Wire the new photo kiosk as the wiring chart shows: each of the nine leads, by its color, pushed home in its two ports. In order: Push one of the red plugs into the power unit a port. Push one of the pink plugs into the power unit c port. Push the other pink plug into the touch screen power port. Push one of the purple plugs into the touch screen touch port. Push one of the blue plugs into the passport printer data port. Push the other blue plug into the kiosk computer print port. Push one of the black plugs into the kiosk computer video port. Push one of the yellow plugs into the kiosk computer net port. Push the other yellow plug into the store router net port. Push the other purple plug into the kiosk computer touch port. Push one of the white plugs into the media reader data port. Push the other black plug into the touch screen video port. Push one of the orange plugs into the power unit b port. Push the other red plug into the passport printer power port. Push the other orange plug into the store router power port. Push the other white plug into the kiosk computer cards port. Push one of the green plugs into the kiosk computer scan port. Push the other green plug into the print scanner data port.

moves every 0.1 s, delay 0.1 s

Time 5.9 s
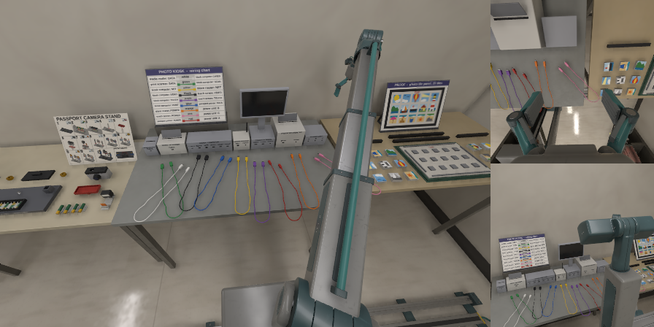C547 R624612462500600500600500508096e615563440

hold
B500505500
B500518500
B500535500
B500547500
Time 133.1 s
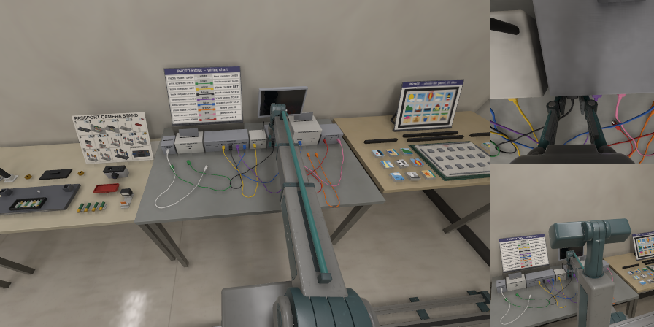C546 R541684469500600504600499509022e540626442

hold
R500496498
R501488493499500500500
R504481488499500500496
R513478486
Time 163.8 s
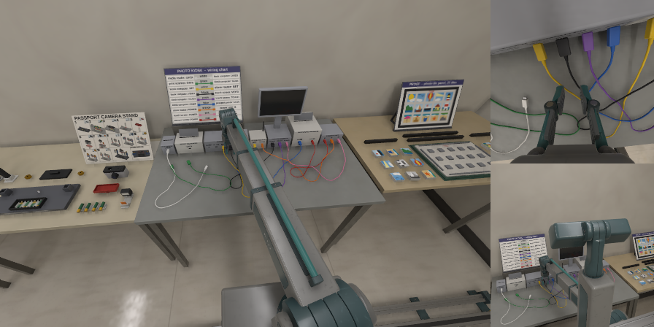C546 R479677446501600504600499494027e486620419

R431501473499507500500
R432502474499507500500
R437502476500506500500
R449501480500505501500
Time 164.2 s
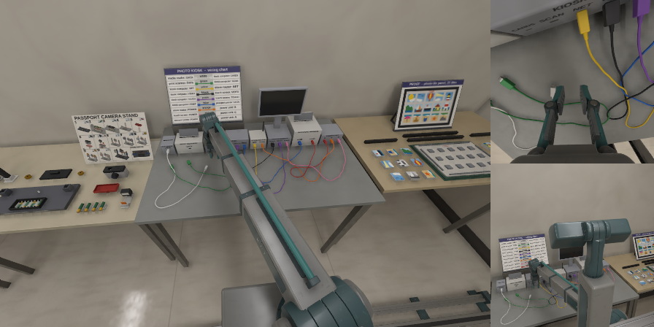C546 R458678438501600503599499486027e468621413

R464501485
R479500491500502501500
R489500496
hold
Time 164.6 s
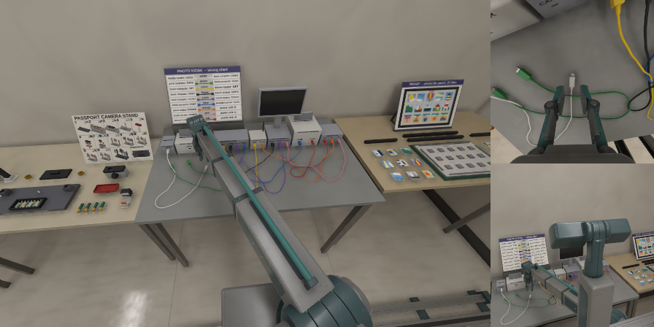C546 R444678432501600503598500482027e456621408

R498500500
hold
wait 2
R501510498500503500500
R502520497500506500500
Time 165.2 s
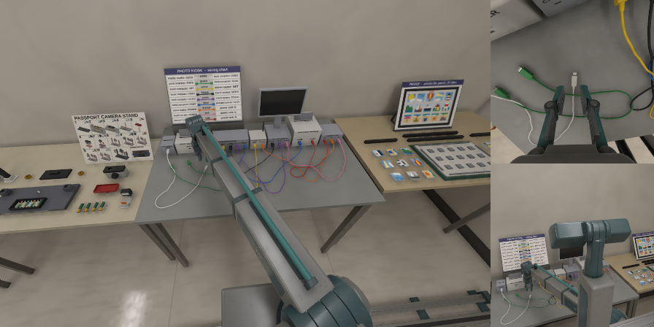C546 R443678432500600503598500482027e455621408

R502533496500508500500
R502539498500508500500
R501535499
R501525500
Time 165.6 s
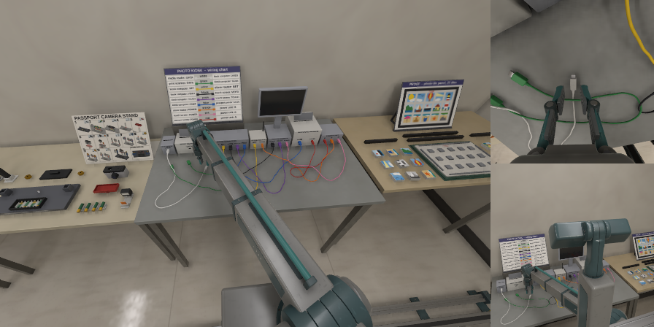C546 R444686431501600503597500475027e455628407

R500514500
hold
hold
R500500500500500500473
